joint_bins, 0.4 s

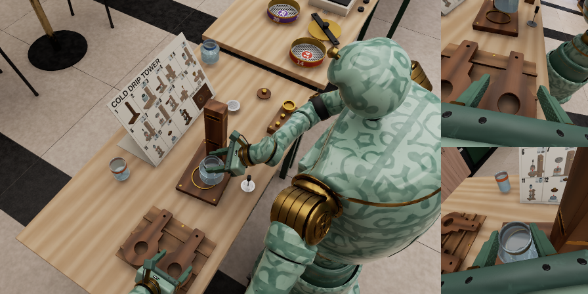R joints 47 6 -83 108 15 -88 -92, 430 133 142, 72 44 -53, 52 -86 0, 53. L joints -17 55 15 82 -96 103 -140, 309 432 70, 14 -81 -56, -99 -17 0, 84. Torso joints 295. Base. Camera 16 566 1144, 36 -41 -84, -75 -66 0

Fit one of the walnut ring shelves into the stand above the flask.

126 116 132 106 121 126 137 90 128 128 128 128 128 128 128 195 128 128 128 128
